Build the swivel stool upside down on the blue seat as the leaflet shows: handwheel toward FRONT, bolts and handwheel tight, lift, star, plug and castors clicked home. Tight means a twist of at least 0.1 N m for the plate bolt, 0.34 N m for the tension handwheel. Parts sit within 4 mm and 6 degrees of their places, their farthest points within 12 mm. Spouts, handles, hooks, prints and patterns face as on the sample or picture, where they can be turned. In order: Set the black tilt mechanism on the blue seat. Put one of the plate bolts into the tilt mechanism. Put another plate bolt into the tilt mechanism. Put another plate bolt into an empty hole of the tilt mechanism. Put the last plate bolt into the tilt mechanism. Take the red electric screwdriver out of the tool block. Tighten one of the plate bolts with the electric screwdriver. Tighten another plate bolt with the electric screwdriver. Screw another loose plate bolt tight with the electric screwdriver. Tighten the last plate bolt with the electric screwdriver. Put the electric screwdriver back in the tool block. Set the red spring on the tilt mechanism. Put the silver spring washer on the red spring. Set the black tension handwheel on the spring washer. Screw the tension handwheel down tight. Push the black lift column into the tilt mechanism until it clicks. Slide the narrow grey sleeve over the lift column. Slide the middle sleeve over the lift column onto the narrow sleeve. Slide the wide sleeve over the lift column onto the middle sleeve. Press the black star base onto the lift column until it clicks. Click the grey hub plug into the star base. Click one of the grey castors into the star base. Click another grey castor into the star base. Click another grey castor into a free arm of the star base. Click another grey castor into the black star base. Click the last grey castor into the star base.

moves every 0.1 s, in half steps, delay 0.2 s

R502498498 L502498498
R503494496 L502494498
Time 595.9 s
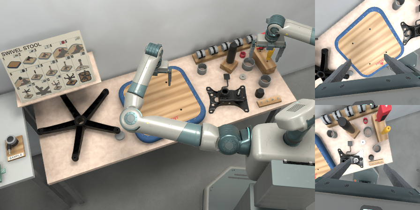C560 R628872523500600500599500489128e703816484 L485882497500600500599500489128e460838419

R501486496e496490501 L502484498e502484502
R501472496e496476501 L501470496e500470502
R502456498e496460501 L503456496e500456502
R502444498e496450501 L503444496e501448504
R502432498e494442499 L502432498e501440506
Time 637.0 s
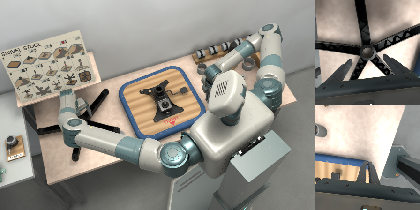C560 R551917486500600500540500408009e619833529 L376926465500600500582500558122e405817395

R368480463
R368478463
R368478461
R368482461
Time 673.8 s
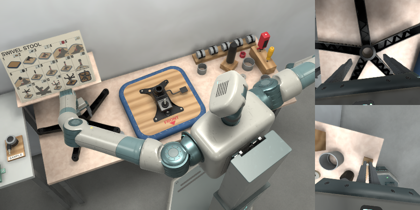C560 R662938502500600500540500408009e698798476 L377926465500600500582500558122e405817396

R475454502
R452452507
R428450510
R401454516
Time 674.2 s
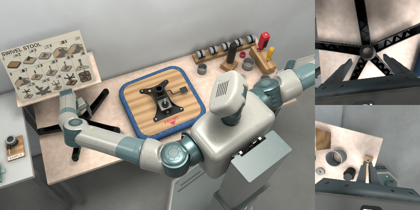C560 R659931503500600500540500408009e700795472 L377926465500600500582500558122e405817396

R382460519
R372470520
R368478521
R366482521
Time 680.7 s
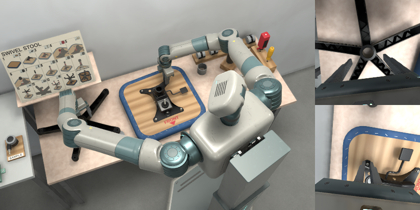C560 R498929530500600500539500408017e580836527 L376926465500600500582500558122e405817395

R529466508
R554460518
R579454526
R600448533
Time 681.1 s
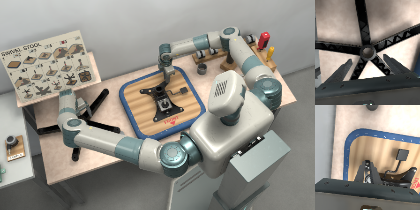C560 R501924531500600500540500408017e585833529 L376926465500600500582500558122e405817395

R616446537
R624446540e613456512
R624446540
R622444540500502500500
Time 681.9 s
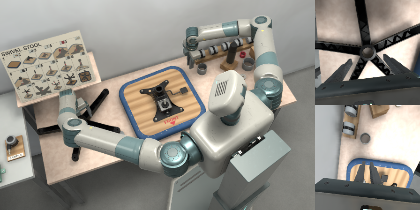C560 R542905545499600501539501408057e625819531 L377926465500600500582500558122e405817395

R622444540
R622444540500502500500
R622444538
R624446540e586468462
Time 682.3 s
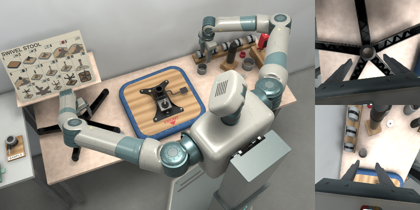C560 R560897551500600500539500408062e643813526 L377926465500600500582500558122e405817395

R624452540e578472461
R625462540e572476460
R627470541500502498500
R631480541
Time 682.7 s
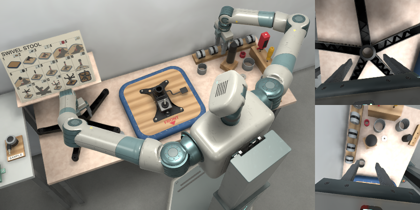C560 R582888559499600500538500408062e659808518 L377926465500600500582500558122e405817395

R631486543
R631490543
R631490543
R631490543
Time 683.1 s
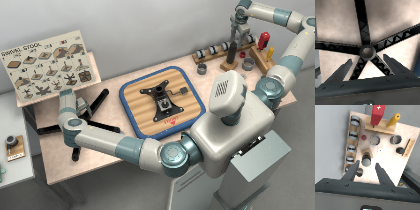C560 R604885567500600500537500407062e670807511 L377926465500600500582500558122e405817395

R631490543500502500500
R627492541
R620496538
R599500530
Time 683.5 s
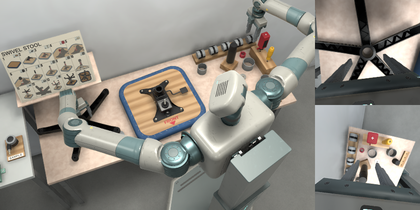C560 R627883575499600500537500407062e677806505 L377926465500600500582500558122e405817395

R573504523
R545506513
R521506505
hold
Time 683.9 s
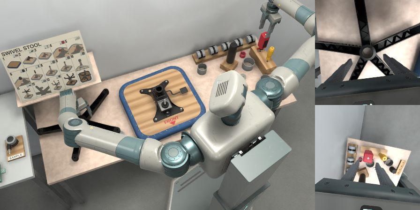C560 R644884580499600499537500407062e679806503 L377926465500600500582500558122e405817395

hold
hold
hold
hold
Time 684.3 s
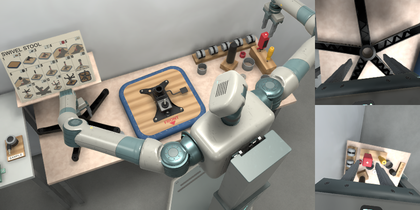C560 R645885581500600500537500407062e679806503 L377926465500600500582500558122e405817395

R497496495
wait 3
R498500498
R498508498500498498500
R500524498
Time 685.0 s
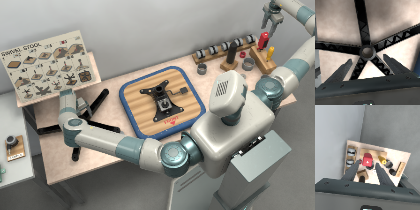C560 R645885581500600500537500407062e679806503 L377926465500600500582500558122e405817395

R500540498
R500562498500498500500
R501578496e483512518
R501588496
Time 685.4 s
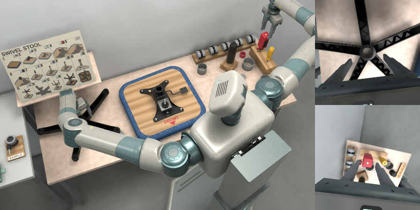C560 R645890581501600500537500407062e678807504 L377926465500600500582500558122e405817395

R500586498
R500574498
R500560498
R499538496
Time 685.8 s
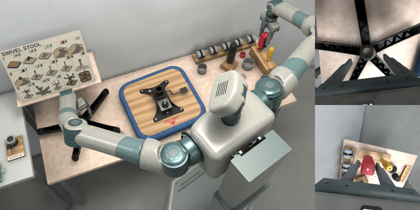C560 R645905581501600499538499408062e675810506 L377926465500600500582500558122e405817395

R499520496
hold
R500500498
hold
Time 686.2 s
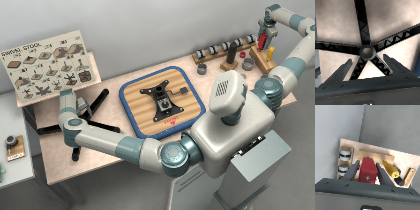C560 R645912581501600500538499408062e674812507 L377926465500600500582500558122e405817395

R498498498500500500460
R498496498500500500460
R498496498500500500460
R500496498500500500490
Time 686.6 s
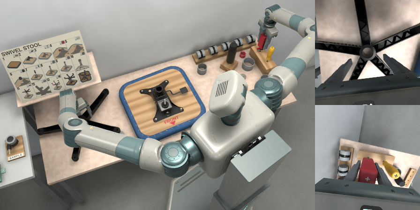C560 R645913581501600500538499408042e674812507 L377926465500600500582500558122e405817395

R500496498500500500490
R500496498500500500490
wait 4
R498488498
R498478498
R500460498
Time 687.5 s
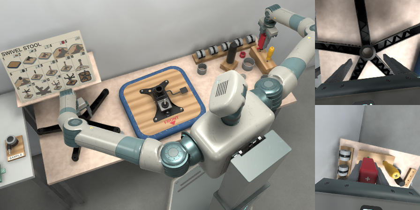C560 R645913581500600499538499408042e674812507 L377926465500600500582500558122e405817395

R501444496
R501428496
R499416496
R498410498
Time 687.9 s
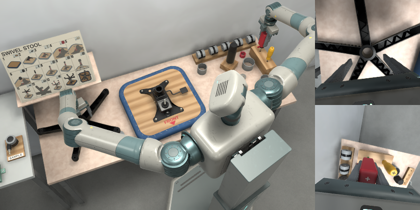C560 R645906581501600499538499408042e676810506 L377926465500600500582500558122e405817395

R499412496
R493416493
R482422485
R462432468
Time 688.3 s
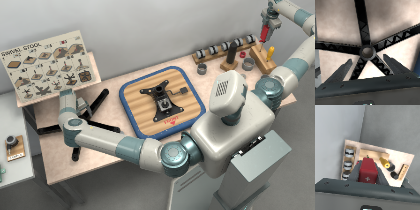C560 R645892581500600500538499408042e678807504 L377926465500600500582500558122e405817395

R440444451
R417458433
R400466421
R393472414
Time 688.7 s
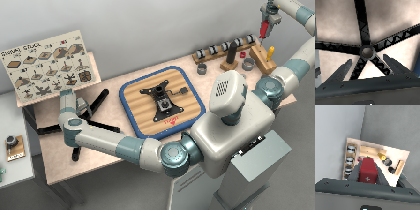C560 R638881575501600500538500408042e680805501 L377926465500600500582500558122e405817395

R390476411
R390482411
R388488411e476496525 Le503502507
R388498409
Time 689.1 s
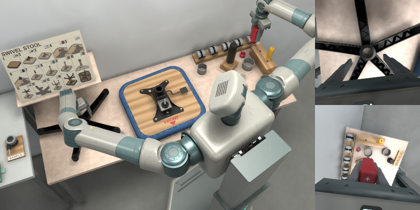C560 R619876561501600500538500408042e680805502 L377926465500600500582500558122e405817395

R388506411
R388512409
R388516411
R388518411
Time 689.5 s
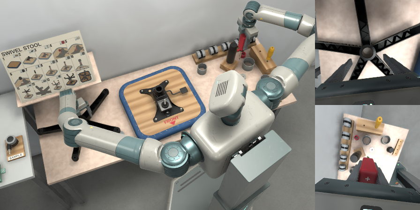C560 R598877544501600500538500408042e674805507 L377926465500600500582500558122e405817396

R390520411e427508556
R390520411
R390518411
R390518411
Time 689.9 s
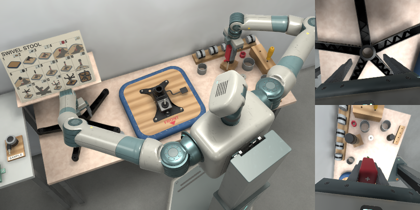C560 R581880531501600500538499408042e662807517 L377926465500600500582500558122e405817396

R392518412
R392518412e373522552
R392520412e366524547
R392520412e359526540
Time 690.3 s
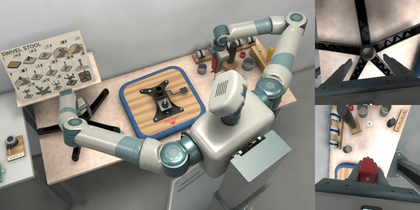C560 R562884516501600500538499408042e643811526 L377926465500600500582500558122e405817396

R391518413e354530531
R391518413e347530522
R391518413e348530514
R397520416502500502500e354528505
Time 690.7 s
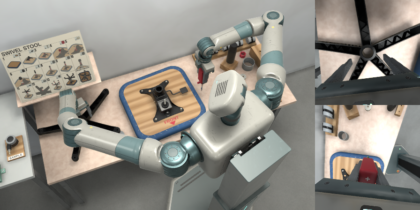C560 R543888501501600500538499408042e618815533 L376926465500600500582500558122e405817396

R404520421
R423520434
R442518451
R468516471
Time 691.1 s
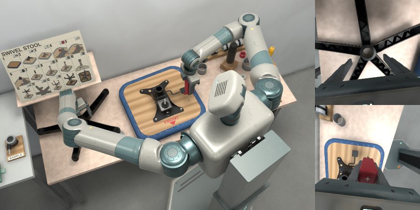C560 R525892487501600500538500408042e593820533 L376926465500600500582500558122e405817395

R486512486
hold
hold
hold
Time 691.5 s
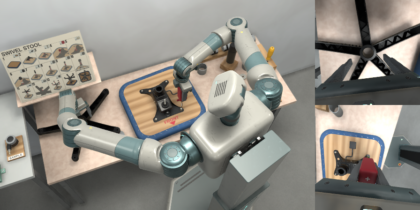C560 R519895482500600500538500408042e587823531 L376926465500600500582500558122e405817395

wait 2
R504498501
R506498501
R506498501
hold
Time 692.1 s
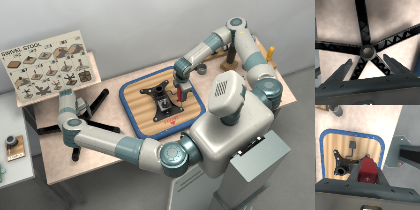C560 R519895483500600500538500408042e588823531 L376926465500600500582500558122e405817395

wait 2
R502500500
R500508498500498500500
R498518498
R498526498
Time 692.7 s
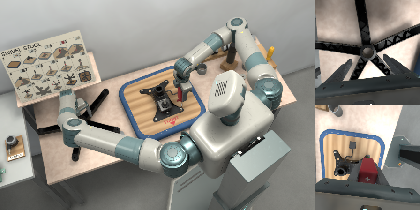C560 R519895483500600500538500408042e588823531 L376926465500600500582500558122e405817395

R500530498
R502526498
R502520502
R501518504
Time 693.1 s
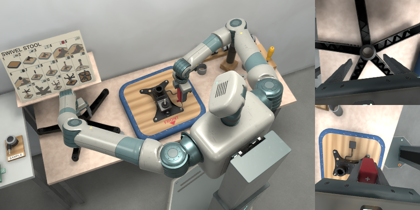C560 R519896482502600500539500408042e587824531 L377926465500600500582500558122e405817396

R503516507
hold
hold
R507514497
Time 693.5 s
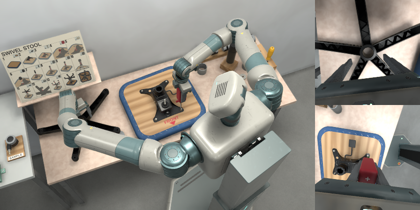C560 R518896483499600500539500408042e588824531 L376926465500600500582500558122e405817396

hold
hold
R510514503
hold
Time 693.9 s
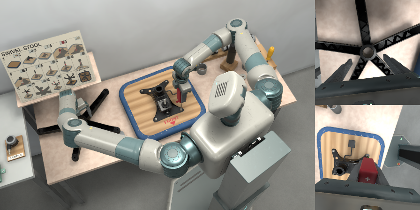C560 R518897482499600500539500408042e588824531 L376926465500600500582500558122e405817396

R502514500
R503514505
R508516503
hold
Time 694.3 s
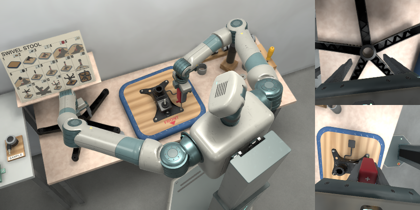C560 R518897482498600499539500408042e588824531 L376926465500600500582500558122e405817396

hold
hold
hold
hold
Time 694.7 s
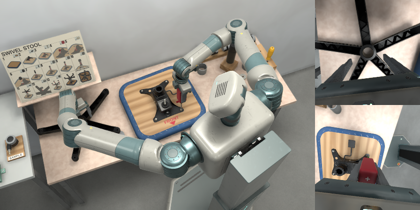C560 R518897482499600499539500408042e588825531 L376926465500600500582500558122e405817396

R502514500498500502500
R503514505
hold
R508516497
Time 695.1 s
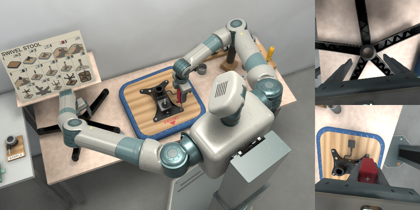C560 R518897482499600499539500408042e588825531 L376926465500600500582500558122e405817396

hold
hold
hold
R504514501
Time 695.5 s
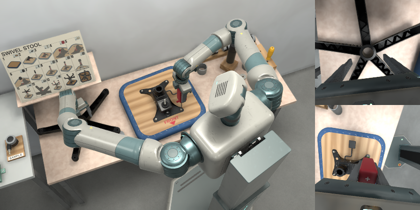C560 R518898482500600499539500408042e588825531 L376926465500600500582500558122e405817396

hold
R504514501
hold
hold
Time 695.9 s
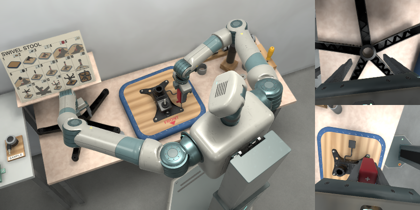C560 R518898482500600499540500408042e588825531 L376926465500600500582500558122e405817396

hold
hold
hold
R506516501
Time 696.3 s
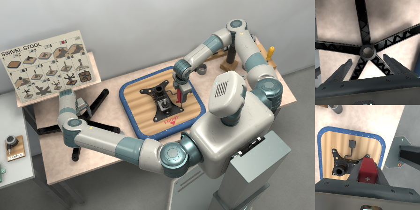C560 R518898482500600500541500409042e588825531 L376926465500600500582500558122e405817396

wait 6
R506514503
hold
hold
R504504501500500500500
R504508501
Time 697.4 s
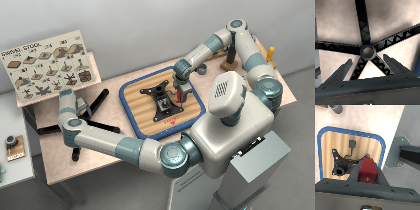C560 R518898482500600499540500408042e588825531 L376926465500600500582500558122e405817396

R504506501502498500500
R504504501502496500500
R504500501502494500500
hold
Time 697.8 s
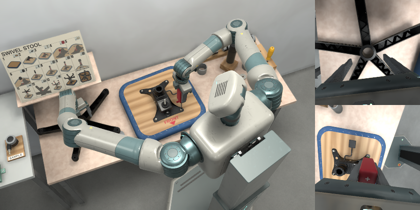C560 R518898482500600499541500409042e588825531 L376926465500600500582500558122e405817396

R504496501
R504494501502498498500
R504488501
R502482500
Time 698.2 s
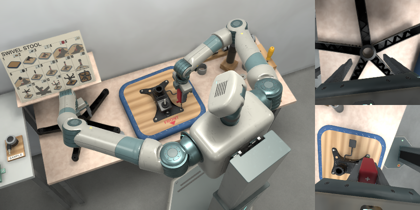C560 R518898482499600499543499410042e588825531 L376926465500600500582500558122e405817395

R498472498
R489462492
R472448486
R453438479
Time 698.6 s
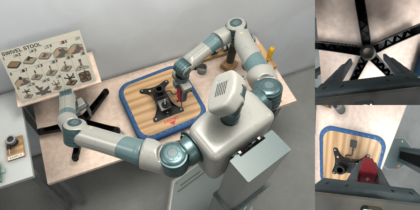C560 R518894482500600500544500410042e586822531 L376926465500600500582500558122e405817395

R430440468
R411450459
R396474453
R392498452
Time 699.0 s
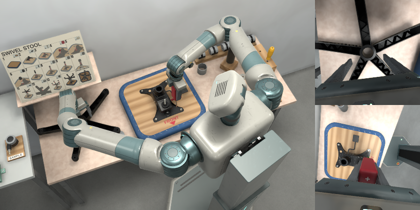C560 R507885478501600500544500410042e573817529 L376926465500600500582500558122e405817395

R399526455500500502500e403516458
R413546461
R436556470
R456554480
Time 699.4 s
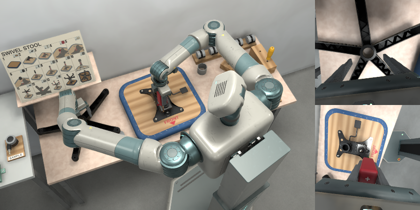C560 R488887470501600500544499410042e555819522 L376926465500600500582500558122e405817395

R477540489
R493524495
R500510498
hold
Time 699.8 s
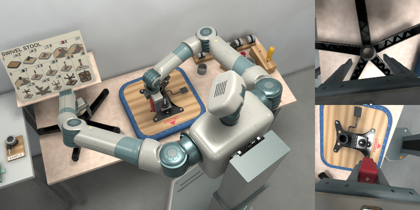C560 R482895467500600500544500410042e550824518 L376926465500600500582500558122e405817395

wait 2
R502500498
R500506498500502502500
R500516498
R502524498
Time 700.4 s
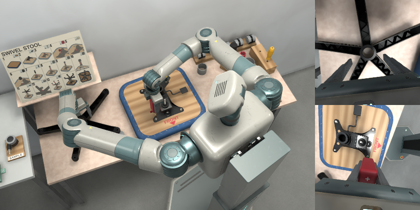C560 R482896467500600500544500410042e550824518 L376926465500600500582500558122e405817395

R502528500
R502526500500500502500
R504520501
R504518501
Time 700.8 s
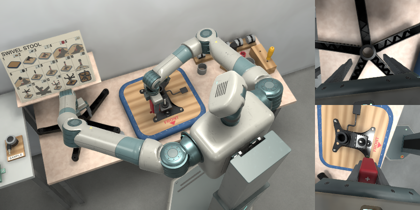C560 R482897467500600500543500410042e550825518 L377926465500600500582500558122e405817396

R504516501
hold
hold
hold
